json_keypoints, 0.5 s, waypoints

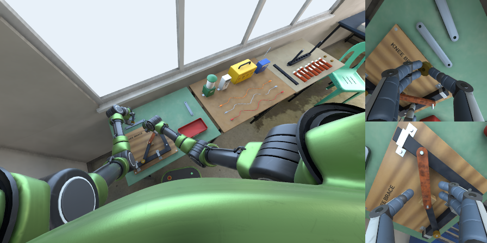R 479 160 924, -1 0 -100, -51 -86 1, 49, tips 0 -34 145, 12 33 147, -12 33 147. L 592 312 944, -8 4 -100, 89 -44 -9, 13, tips 0 13 142, 12 -16 147, -12 -17 147. Base. Camera 96 -9 1827, 43 -8 -90, -18 -98 0
{"right": {"points": [479.4, 160.1, 1044.1, 496.6, 189.5, 924.0, 460.8, 130.0, 924.3], "thumb": [0.0, -33.8, 145.2], "index": [11.5, 32.8, 146.7], "middle": [-11.5, 32.8, 146.7]}, "left": {"points": [601.3, 307.0, 1063.5, 606.4, 304.4, 942.5, 577.0, 318.8, 945.4], "thumb": [0.0, 13.2, 141.7], "index": [11.5, -16.2, 147.1], "middle": [-11.5, -17.3, 147.1]}, "base": [0.0, 0.0, 0.000]}

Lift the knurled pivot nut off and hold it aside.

{"right": {"points": [478.5, 160.1, 1044.1, 495.8, 189.7, 923.9, 459.8, 129.8, 924.3], "thumb": [0.0, -34.0, 145.2], "index": [11.5, 33.0, 147.4], "middle": [-11.5, 33.0, 147.4]}, "left": {"points": [545.4, 332.4, 1011.5, 526.7, 339.2, 892.7, 508.6, 346.1, 897.6], "thumb": [0.0, -4.8, 133.5], "index": [11.5, 5.4, 137.1], "middle": [-11.5, 3.9, 137.1]}, "base": [-0.6, 0.1, 0.000]}
